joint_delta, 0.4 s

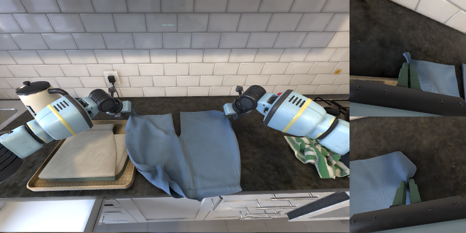R joints 89 43 -78 84 62 -65 35, 640 -269 967, 48 7 -87, 15 -99 0, 10. L joints 83 40 -71 81 60 -55 42, 668 236 964, 57 -21 -79, -7 -97 21, 3. Torso joints 484. Base. Head 0 42. Camera 141 0 1413, 74 0 -67, 0 -100 0

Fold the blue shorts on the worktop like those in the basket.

R535521501505525492478496 L500500500500500500501497 B500500500
